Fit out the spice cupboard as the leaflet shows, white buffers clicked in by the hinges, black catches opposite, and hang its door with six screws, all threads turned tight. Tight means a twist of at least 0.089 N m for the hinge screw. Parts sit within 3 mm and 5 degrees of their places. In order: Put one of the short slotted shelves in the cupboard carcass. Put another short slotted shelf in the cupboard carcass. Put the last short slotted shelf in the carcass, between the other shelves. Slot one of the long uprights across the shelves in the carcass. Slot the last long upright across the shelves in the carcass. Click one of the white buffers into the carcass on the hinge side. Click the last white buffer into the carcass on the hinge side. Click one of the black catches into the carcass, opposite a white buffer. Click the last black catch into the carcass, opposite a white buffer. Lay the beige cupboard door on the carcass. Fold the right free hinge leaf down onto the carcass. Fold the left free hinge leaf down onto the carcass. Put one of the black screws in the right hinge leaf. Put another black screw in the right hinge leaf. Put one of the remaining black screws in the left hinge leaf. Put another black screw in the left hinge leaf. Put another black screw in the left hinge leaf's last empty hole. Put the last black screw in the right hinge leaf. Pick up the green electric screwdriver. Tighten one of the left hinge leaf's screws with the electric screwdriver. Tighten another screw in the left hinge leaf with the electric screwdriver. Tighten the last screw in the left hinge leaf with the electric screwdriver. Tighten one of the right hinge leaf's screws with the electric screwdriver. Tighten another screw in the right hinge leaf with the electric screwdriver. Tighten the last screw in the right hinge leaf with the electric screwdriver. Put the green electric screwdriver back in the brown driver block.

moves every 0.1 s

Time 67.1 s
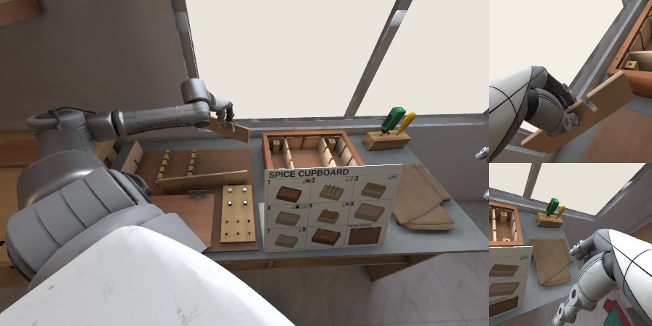C548 R618573310500600500565500576104t509490633i525612635m507613635r489613631e643558220 L482623416505599509447510416002t517458633i526440635m507440635r489454560e391573339 E541548

L558497490500519499500t507451467
L557497490500519499500t507451467
L557497490500519499500t507451467
L557497490500519499500t507451467
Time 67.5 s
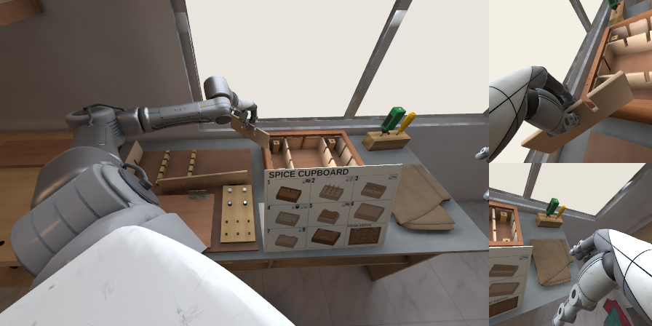C548 R618573310500600500565500576104t509490633i525612635m507613635r489613631e643558220 L506623413507599507427510433002t517458633i526440635m507440635r489454560e403577349 E541548

L558497489501519499500t507451467
L558497490501519499500t507451467
L558497490500519499500t507451467
L557496490500519499500t507451467
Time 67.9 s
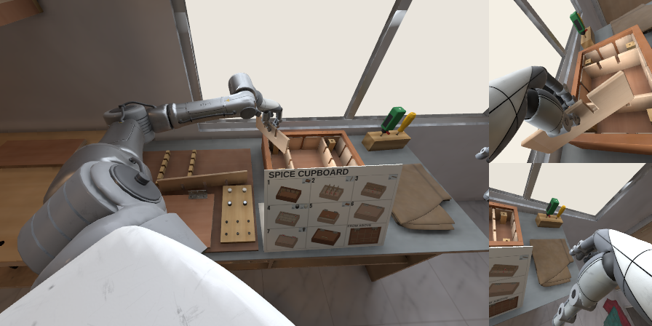C548 R618573310500600500565500576104t509490633i525612635m507613635r489613631e643558220 L529622409509599505411511455002t517458633i526440635m507440635r489454560e420581357 E541548

L557496489500519499500t507451467i494527486
L556497489500519499500t507451468
L556497490500518499500t507451468
L554498490501518499500t507451467i495528485
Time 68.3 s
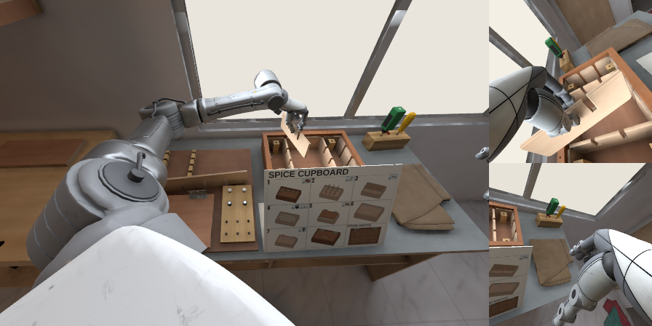C548 R618573310500600500565500576104t509490633i525612635m507613635r489613631e643558220 L552622406511599502403511480002t517458633i525439635m507441635r489454560e440582364 E541548

L551501491501517499500t507451467
L546505491500515499500t507451467
L535510493500511499500t506451468
L522515495501507500500t506451468
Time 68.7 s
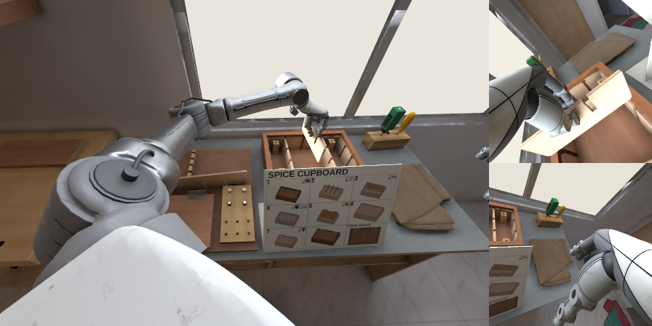C548 R618573310500600500565500576104t509490633i525612635m507613635r489613631e642558219 L569625403512599500401512499002t517458633i525439635m507441635r489454560e458582366 E541548

L509515497501503500500t506451468
L502507498t506451468
L499501499500500499500t506451468
Lt506451468
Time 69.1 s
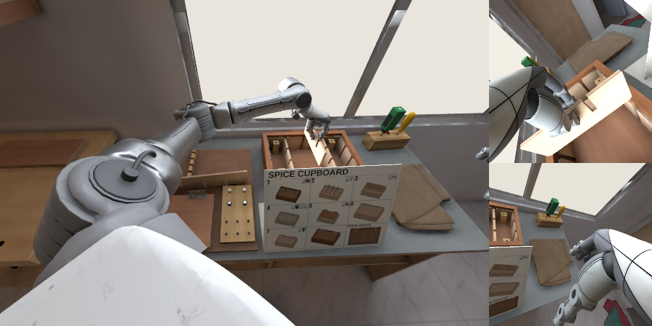C548 R618573310500600500565500576104t509490633i525612635m507613635r489613631e643558219 L571629403512599500401512501002t517458633i525439635m507441635r489454560e462584365 E541548

Lt506451468
L499499500498501500500t506451468
L499501503495504500500t506451468
L500504503494504500500t506451468
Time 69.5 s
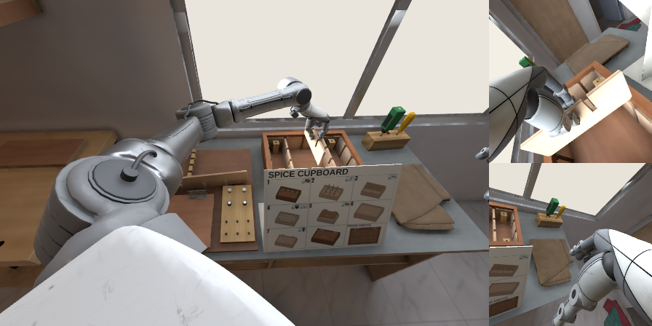C548 R618573310500600500565500576104t509490633i525612635m507613635r489613631e643558220 L571629404512599495401512504002t517458633i525439635m507441635r489454560e463584365 E541548

L500508501t506452468
L499508500t506452468
L499506499t505452468
L499504500t505452468
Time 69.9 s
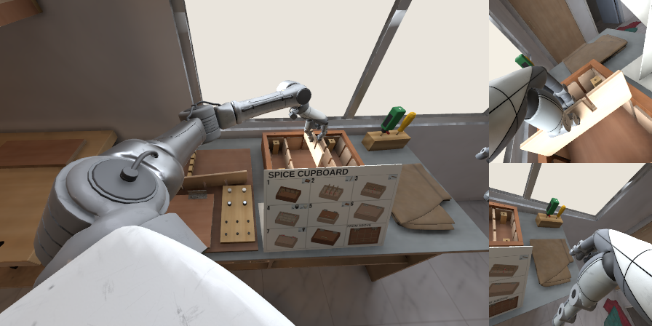C548 R618573310500600500565500576104t509490633i525612635m507613635r489613631e643558219 L571633404512599493401512504002t517458633i525439635m507441635r489454560e466585364 E541548

L499503500501500500500t505452468
L499504499503500500500t505452468
L500506496505500500500t505452468
L499508496505500500500t505452468
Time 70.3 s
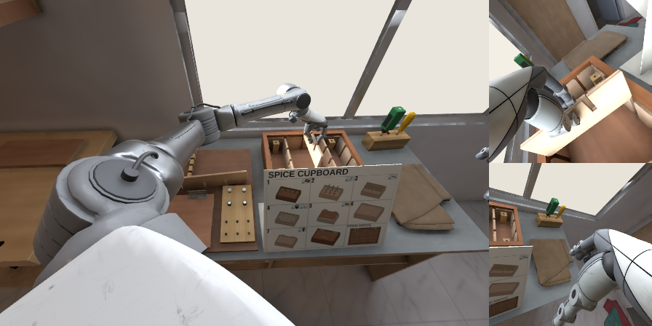C548 R618573310500600500565500576104t509490633i525612635m507613635r489613631e642558219 L571635404512599498401512505002t517458633i525439635m507441635r489454560e465586364 E541548

L499511496t505452468
L500510498t505452468
L500506499t505452468
Lt505452468
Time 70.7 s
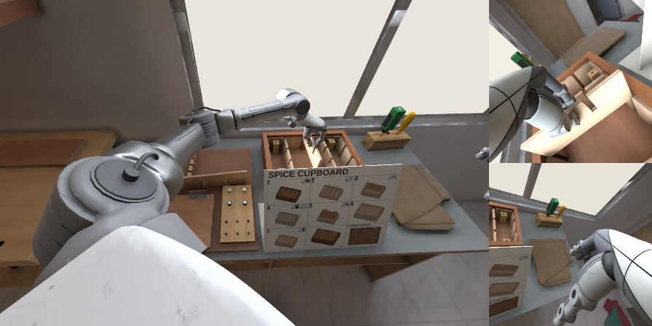C548 R618573310500600500565500576104t509490633i525612635m507613635r489613631e643558219 L571639404512599499401512505002t517458633i525439635m507441635r489454560e465588363 E541548

Lt505452468
L499498498t504452468
L499502498t504452468
L499509499t504452469
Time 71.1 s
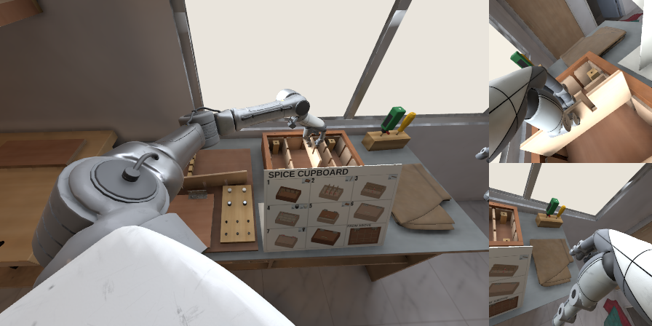C548 R618573310500600500565500576104t509490633i525612635m507613635r489613631e643558220 L571640403512599499401512505002t517458633i525439635m507441635r489454560e465589363 E541548

L499516499501500499500t504452469
L500519499t504452469
L500521499t504452469
L499523499t504452469e510507496
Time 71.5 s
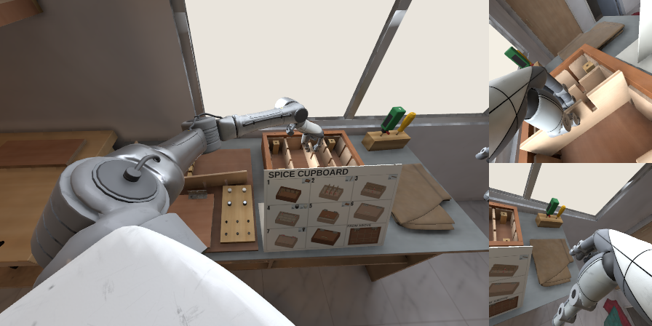C548 R618573310500600500565500576104t509490633i525612635m507613635r489613631e643558220 L571648404512599499401512505002t517458633i525439635m507441635r489454560e466592361 E541548

L499525499t504452469e510507496
L500523499t504452469m498526483
L500516499t504452469
L499507499t504452469
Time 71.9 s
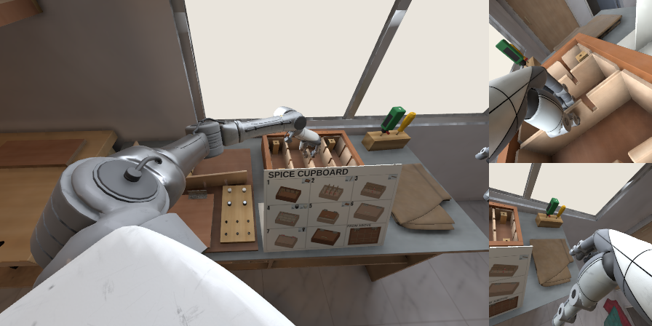C548 R618573310500600500565500576104t509490633i525612635m507613635r489613631e643558219 L571657404512599499401512505002t517458633i525439635m506441635r489454560e468595359 E541548

Lt504452469
Lt503452469
Lt503452469
Lt500473488i498515494m499514493
Lt500500501i500501500m500501500
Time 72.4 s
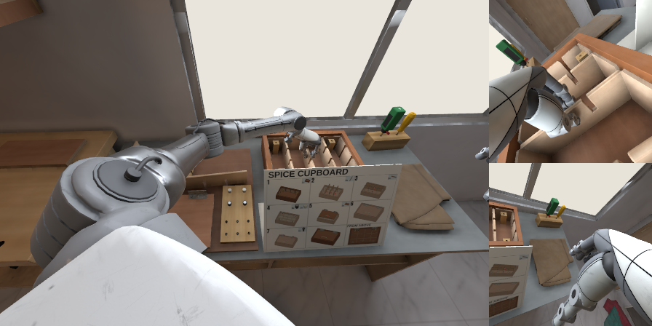C548 R618573310500600500565500576104t509490633i525612635m507613635r489613631e643558220 L571657404513599500401513505003t517459634i526439635m506441635r489454560e468595360 E541548

Lt500501500i500499500m500499500
hold
Lt500499499i499499500m500499500
Lt500500499
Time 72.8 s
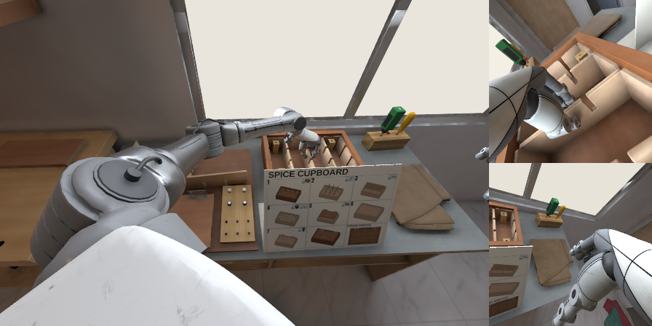C548 R618573310500600500565500576104t509490633i525612635m507613635r489613631e642558220 L571657404512599500401512505007t517461634i525437636m506439635r489454560e468595359 E541548

Lt499504499i499495499m500495499r500500501
Lt499509499i500490499m500491499r500502505
Lt499509500i501491500m500491500r500501506
Lt499505501i501495501r500501506
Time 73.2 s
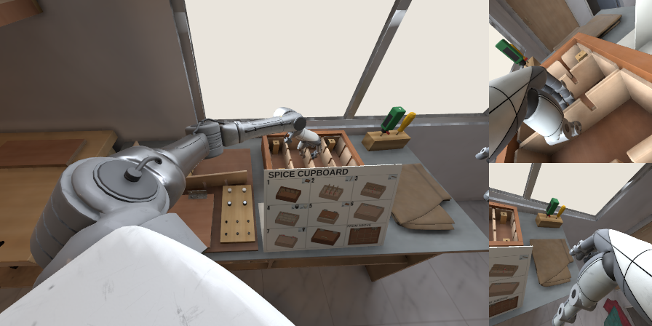C548 R618573310500600500565500576104t509490633i525612635m507613635r489613631e643558220 L571657404512599500401512505024t515469633i525428635m506430635r489455565e468596359 E541548

L500491499i501500501r500501506
L500479499i500502500m501500500r500501505
L495467498i500502500
L488460498
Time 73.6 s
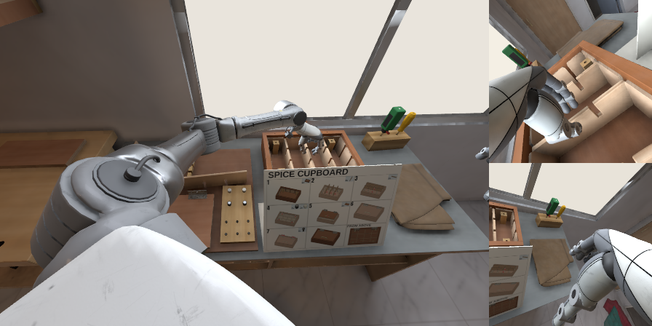C548 R618573310500600500565500576104t509490633i525612635m507613635r489613631e642558219 L570648403513599500401513505024t515470634i525429636m507429635r489456571e465593361 E541548

L475464497
L461474496
L449485495
L444492494499500501500
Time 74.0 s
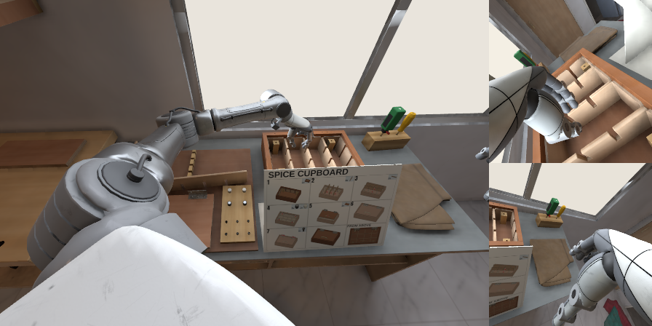C548 R618573310500600500565500576104t509490633i525612635m507613635r489613631e643558219 L554638402513599500401513505024t515470634i525430636m507429635r489456571e449588363 E541548

L442496494
L441497493e448487492
L441498493499499500500
L441498494
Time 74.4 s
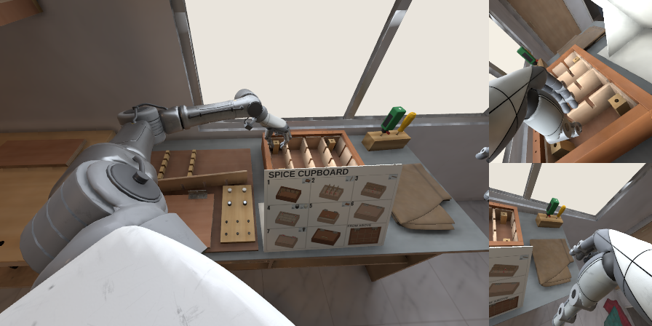C548 R618572310500600500565500576104t509490633i525612635m507613635r489613631e643558219 L530637399512599500401512504024t515470634i525430636m507429635r489456571e426583359 E541548

L441498494
L441498494
L441498493
L441498494
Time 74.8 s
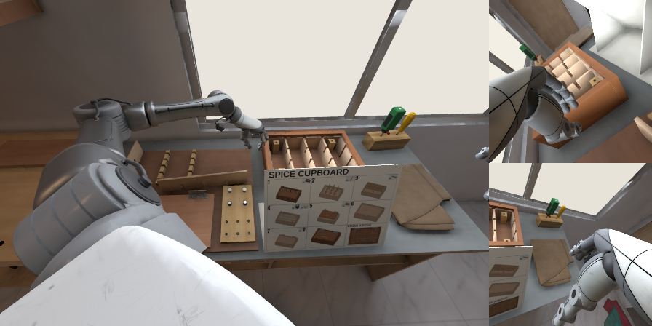C548 R618572310500600500565500576104t509490633i525612635m507613635r489613631e643558220 L506636397512599500401512504024t515470634i525430636m507429635r489456571e407575352 E541548

L441497494500499501500
L441498494
L441498493e471468481
L441498493e475469481
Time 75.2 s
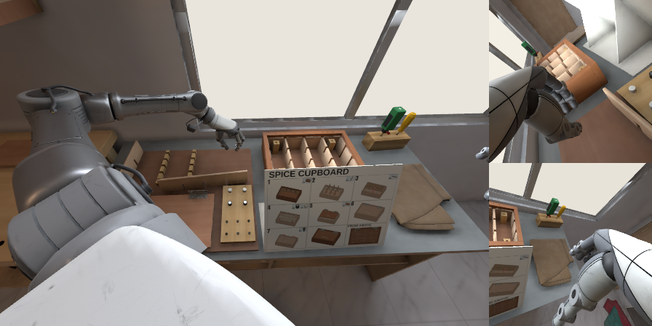C548 R618572310500600500565500576104t509490633i525612635m507613635r489613631e643558220 L482635395512599501401512503024t515470634i525430636m507429635r489456571e392562343 E541548

L441497494
L441497494
L440498494
L440497494499499501500
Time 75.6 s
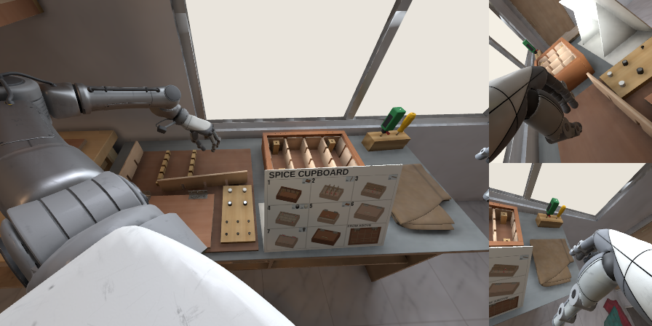C548 R618573310500600500565500576104t509490633i525612635m507613635r489613631e643558220 L458635393512599501401512503024t515470634i525430636m507429635r489456571e383551334 E541548

L440497493
L440497493
Re500500501 L440498493e484500477
Re500499501 L440498494e486503478
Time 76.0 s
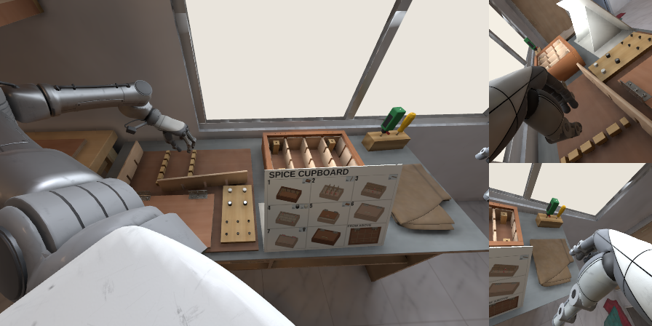C548 R618573310500600500565500576104t509490633i525612635m507613635r489613631e643558220 L435634391511599500401511502024t515470634i525430636m507429635r489456571e375548324 E541548

Re500500501 L440497494e487505479
L441497493500499501500e487514477
L440498493e488519478
L440498493e491518482
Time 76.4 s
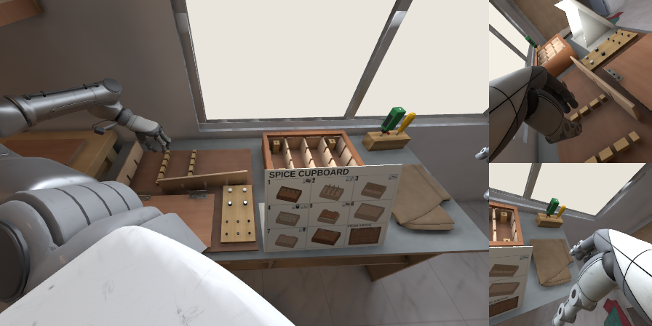C548 R618572310500600500565500576104t509490633i525612635m507613635r489613631e643557220 L411633389511599501401511502024t515470634i525430636m507429635r489456571e370552314 E541548

L441498493e495511489
L442499493e498506495
L444501493
L447503493499499501500
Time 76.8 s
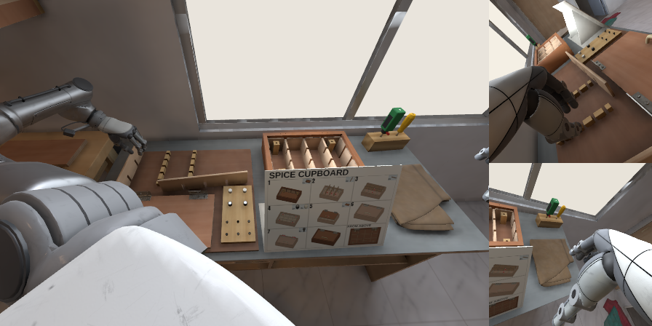C548 R618573310500600500565500576104t509490633i525612635m507613635r489613631e644558219 L388633387511599500401511502024t515470634i525430636m507429635r489456571e368557310 E541548

L451507494
L457513495500499501500
L468519495
L482523496
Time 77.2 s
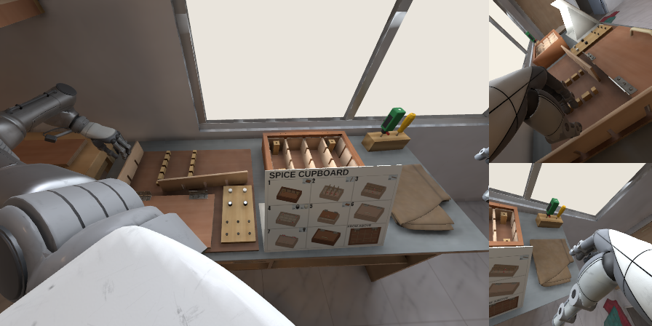C548 R618573310500600500565500576104t509490633i525612635m507613635r489613631e644558219 L373639385511599500401511500024t515470634i525430636m507429635r489456571e370563312 E541548

L493519497
hold
L500501498
L500499498
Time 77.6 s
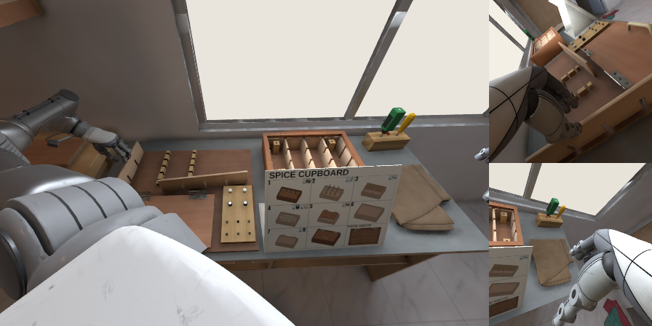C548 R619573310500600500565500576104t509490633i525612635m507613635r489613631e644558219 L372643385510599500401510500024t515470634i525430636m507429635r489456571e371567313 E541548

hold
L500503499
L499510500e505506506
L499516500e506511510
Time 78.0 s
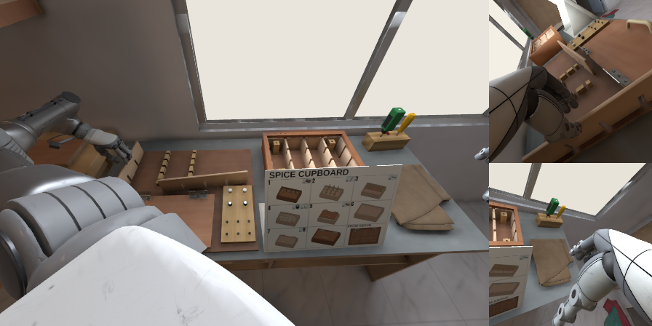C548 R618573310500600500565500576104t509490633i525612635m507613635r489613631e644558220 L371646385510599500401510500024t515470634i525430636m507429635r489456571e372568314 E541548

L500519500
L500520498
L500519498
L500515498
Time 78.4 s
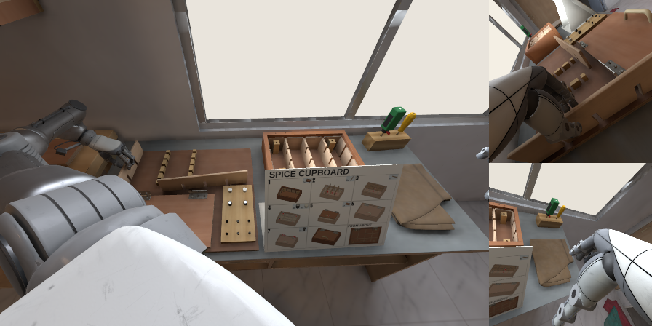C548 R618572310500600500565500576104t509490633i525612635m507613635r489613631e644557220 L371654385510599500401510500024t515470634i525430636m507429635r489456571e374573317 E541548

hold
hold
hold
Lt500499500i500502500m500501500
Lt501496500i500506500m500505500
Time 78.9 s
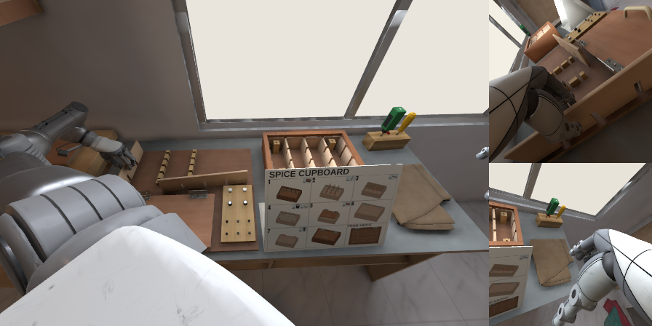C548 R618572310500600500565500576104t509490633i525612635m507613635r489613631e644557220 L371655385510599500401510500023t515469634i525431636m507430635r489456571e375575317 E541548

hold
Lt501496500i500506500m500505500
Lt501496500i500506500m500505500
Li500506500m500505500
